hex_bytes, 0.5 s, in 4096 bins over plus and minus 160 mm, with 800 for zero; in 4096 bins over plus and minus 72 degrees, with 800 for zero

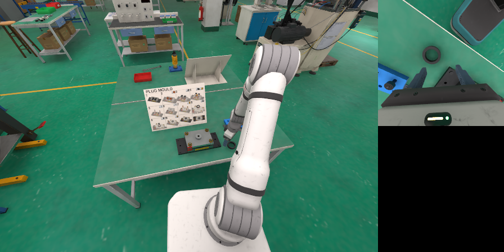R 252 731 498, -1 100 1, -65 0 -76, 74. Base. Camera 1601, 0 76 65, 100 0 0

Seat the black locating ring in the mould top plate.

9196ED9A2800807800545800800800
